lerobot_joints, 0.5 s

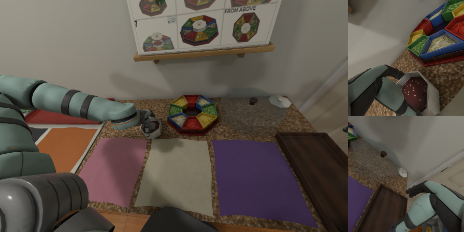R joints 68 92 -35 132 -134 94 -147, 480 -270 975, 0 0 -100, 100 0 0, 81, tips 13 -10 103, 18 89 104, 3 89 105. L joints 119 99 -125 144 -161 75 -97, 428 314 848, 0 0 -100, -94 -33 0, 81, tips 13 14 102, 18 -92 103, 3 -92 104. Torso joints 155. Base. Head 26 36. Camera 198 38 1264, 57 35 -74, 42 -90 -11
{"right_j1.pos": 67.9, "right_j2.pos": 91.8, "right_j3.pos": -34.8, "right_j4.pos": 131.5, "right_j5.pos": -134.4, "right_j6.pos": 93.7, "right_j7.pos": -146.6, "right_grip.pos": 100, "right_thumb_x.pos": 12.6, "right_thumb_y.pos": -10.2, "right_thumb_z.pos": 103.3, "right_index_x.pos": 17.8, "right_index_y.pos": 89.0, "right_index_z.pos": 104.3, "right_middle_x.pos": 3.4, "right_middle_y.pos": 89.5, "right_middle_z.pos": 105.3, "left_j1.pos": 118.9, "left_j2.pos": 98.6, "left_j3.pos": -125.1, "left_j4.pos": 143.7, "left_j5.pos": -160.6, "left_j6.pos": 75.4, "left_j7.pos": -97.2, "left_grip.pos": 100, "left_thumb_x.pos": 12.6, "left_thumb_y.pos": 14.1, "left_thumb_z.pos": 101.9, "left_index_x.pos": 17.6, "left_index_y.pos": -92.0, "left_index_z.pos": 103.0, "left_middle_x.pos": 3.4, "left_middle_y.pos": -91.8, "left_middle_z.pos": 104.3, "t1.pos": 154.9, "forward.pos": 0.0, "left.pos": 0.0, "turn_left.pos": 0.0, "pan.pos": 25.8, "tilt.pos": 35.6}

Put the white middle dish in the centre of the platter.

{"right_j1.pos": 67.9, "right_j2.pos": 91.8, "right_j3.pos": -34.8, "right_j4.pos": 131.5, "right_j5.pos": -134.4, "right_j6.pos": 93.8, "right_j7.pos": -146.6, "right_grip.pos": 100, "right_thumb_x.pos": 12.6, "right_thumb_y.pos": -10.2, "right_thumb_z.pos": 103.3, "right_index_x.pos": 17.8, "right_index_y.pos": 89.0, "right_index_z.pos": 104.3, "right_middle_x.pos": 3.4, "right_middle_y.pos": 89.4, "right_middle_z.pos": 105.3, "left_j1.pos": 118.9, "left_j2.pos": 98.6, "left_j3.pos": -125.1, "left_j4.pos": 143.7, "left_j5.pos": -160.6, "left_j6.pos": 75.4, "left_j7.pos": -97.2, "left_grip.pos": 94, "left_thumb_x.pos": 12.6, "left_thumb_y.pos": -2.3, "left_thumb_z.pos": 106.1, "left_index_x.pos": 17.6, "left_index_y.pos": -80.5, "left_index_z.pos": 107.2, "left_middle_x.pos": 3.4, "left_middle_y.pos": -85.4, "left_middle_z.pos": 106.2, "t1.pos": 154.9, "forward.pos": 0.0, "left.pos": 0.0, "turn_left.pos": 0.0, "pan.pos": 25.8, "tilt.pos": 35.6}
